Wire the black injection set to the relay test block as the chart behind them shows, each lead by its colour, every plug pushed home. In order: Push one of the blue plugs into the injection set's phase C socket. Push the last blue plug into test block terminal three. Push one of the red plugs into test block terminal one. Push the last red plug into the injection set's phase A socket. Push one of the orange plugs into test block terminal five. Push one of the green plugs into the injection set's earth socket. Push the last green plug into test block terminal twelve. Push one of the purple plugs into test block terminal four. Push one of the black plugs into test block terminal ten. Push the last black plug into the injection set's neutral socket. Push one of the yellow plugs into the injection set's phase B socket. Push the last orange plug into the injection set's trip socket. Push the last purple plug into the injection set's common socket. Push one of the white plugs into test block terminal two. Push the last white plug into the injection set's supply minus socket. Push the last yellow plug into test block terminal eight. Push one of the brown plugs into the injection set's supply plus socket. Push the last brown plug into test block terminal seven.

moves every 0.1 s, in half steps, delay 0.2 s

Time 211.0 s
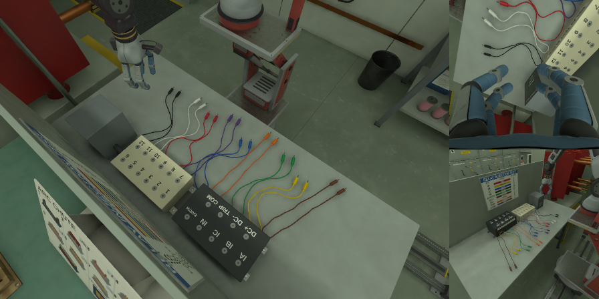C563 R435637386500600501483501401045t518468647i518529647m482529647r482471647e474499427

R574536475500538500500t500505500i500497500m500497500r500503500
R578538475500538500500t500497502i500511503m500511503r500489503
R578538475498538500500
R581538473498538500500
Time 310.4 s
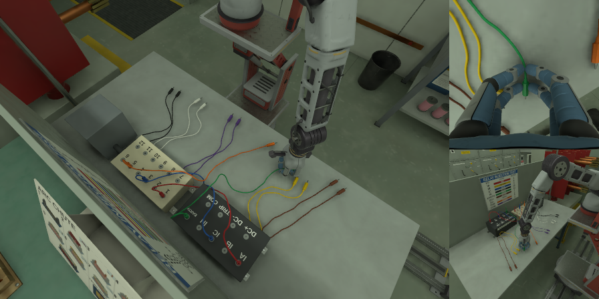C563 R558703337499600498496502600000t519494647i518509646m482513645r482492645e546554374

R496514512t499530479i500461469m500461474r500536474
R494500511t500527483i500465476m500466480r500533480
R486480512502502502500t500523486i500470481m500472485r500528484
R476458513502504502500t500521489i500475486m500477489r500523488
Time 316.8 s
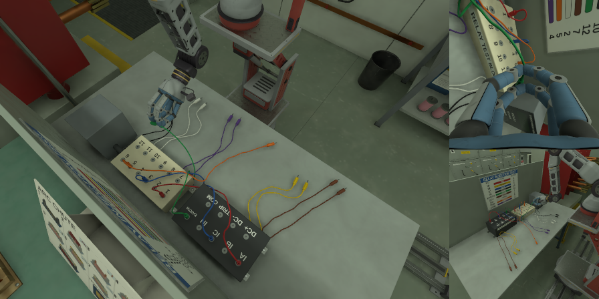C563 R441660360451545425454414478000t518494648i518504644m482507643r482498643e461539390

R486502498483512489500
hold
hold
R498500500500500500500
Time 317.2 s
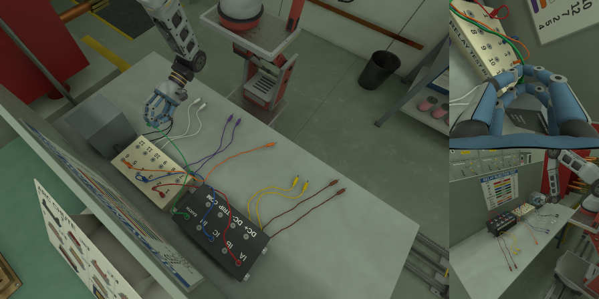C563 R438660360448540425446416493000t518494648i518504644m482507643r482498643e458543389

hold
R498500500498500498500
R490502499487506492500
R480504497476514484500
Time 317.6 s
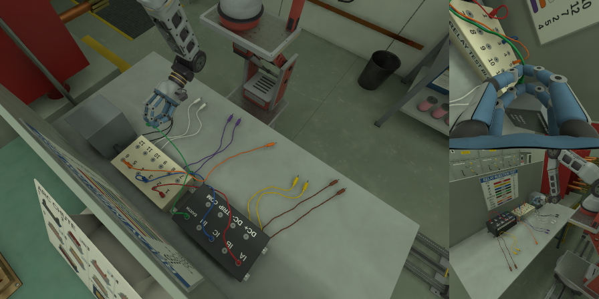C563 R437660360448540424445416494000t518494648i518504644m482507643r482498643e458543390

R476506497472516482500
R476504497470516482500
R477504495468514481500
R479506495469514479500
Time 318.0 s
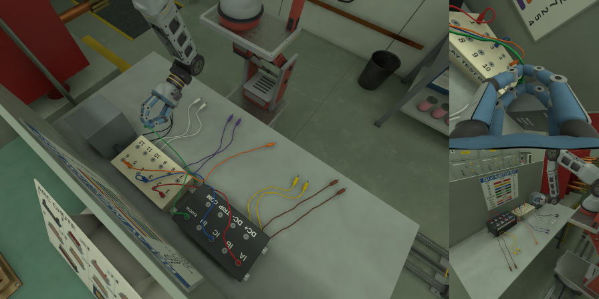C563 R434660360445533423437423512000t518494648i518504644m482507643r482498643e456547389

R477508495469514479500
R479508495469512479500
R479508493466510481500
R481510493466510481500
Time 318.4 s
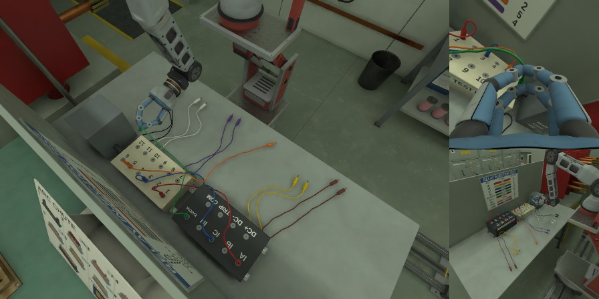C563 R428662358441523423428441537000t517494648i518504644m482507643r482498643e452555388

R481512491466508481500
R481512493469508479500
R481514493469506479500
R483514491466506481500
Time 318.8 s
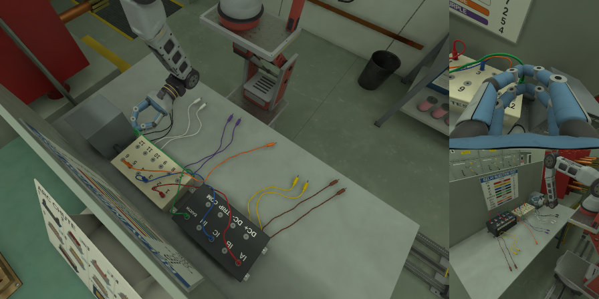C563 R424664356439514422424463553000t517494648i518504644m482507643r482498643e449563387

R485518492466504481500
R487518490466504481500
R489518492472502484500
R493518493478500487500
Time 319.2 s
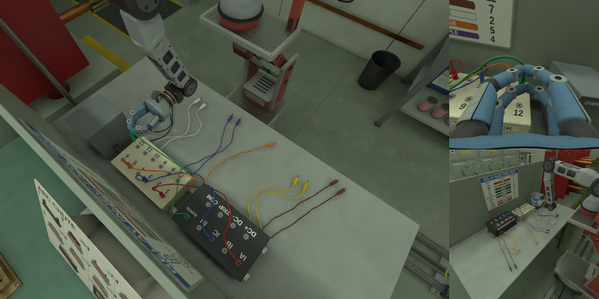C563 R420667355437504422422488562000t517494648i518504644m482507643r482498643e447572387

R493520495487500492500
R495522493495500495500
R497518495
R498510498
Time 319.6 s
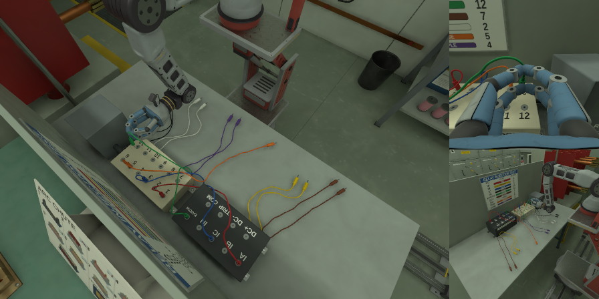C563 R419670353437500422422499563000t517494648i518504644m482507643r482498643e446577386

R498504500
R500502500
hold
hold
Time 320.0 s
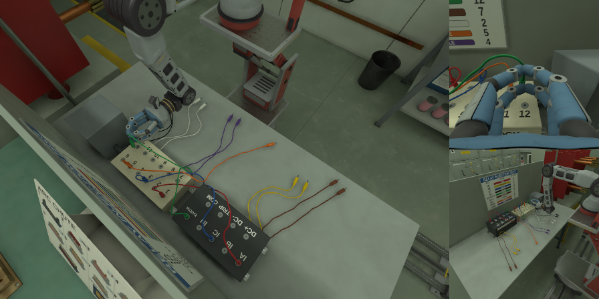C563 R419672353437500422422500563000t517494648i518504644m482507643r482498643e446579386

hold
Rm500501500r500500499
Rm500514503r500488503
Rm500514503r500487503
Rm500515502r500486502
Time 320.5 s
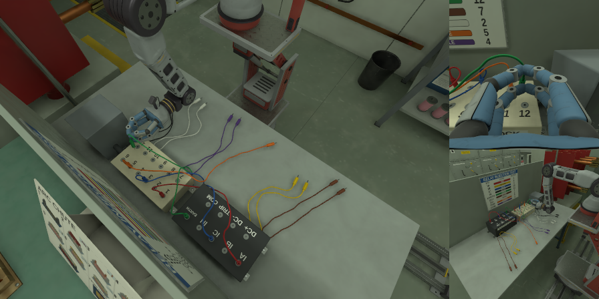C563 R419672353437500422422500563000t517494648i518504644m482507644r482497643e446579386

Rr500487502
Rr500489501
Rr500493501
Rr500497500
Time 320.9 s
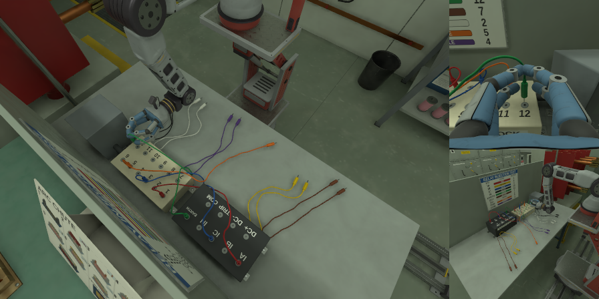C563 R419672353437500422422500563000t517494648i518504644m482523646r482482646e446579386

hold
hold
Rt501502499i500497500m500497500r500504500
Ri500504502m500496500r500505500
Rm500496500r500505500
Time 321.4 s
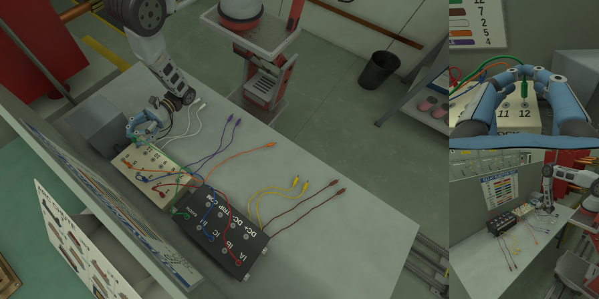C563 R419672353437500422422500563000t517494648i518504644m482525646r482476647e446579386

Rm500496500r500505500
Rm500496500r500505500
Rm500496500r500505500
Rm500496500r500505500
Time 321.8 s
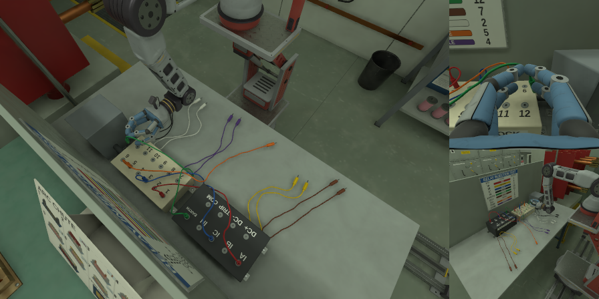C563 R419672353437500422422500563000t518494647i518508646m482521646r482481647e446579386

Rm500496500r500505500
Rm500496500r500505500
Rm500496500r500506500
Rm500496500r500506500
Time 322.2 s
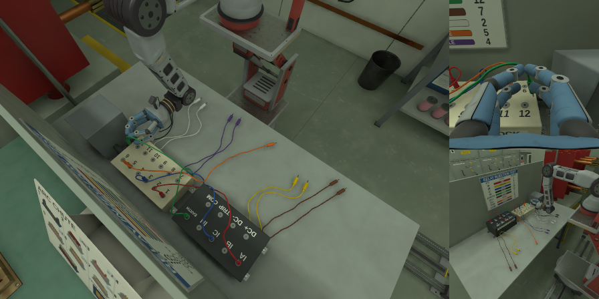C563 R419672353437500422422500563000t518494647i518508646m482515646r482488647e446579386

Rm500495500r500506500
Rm500495500r500506499
Rm500495500r500506499
Rm500495500r500505500
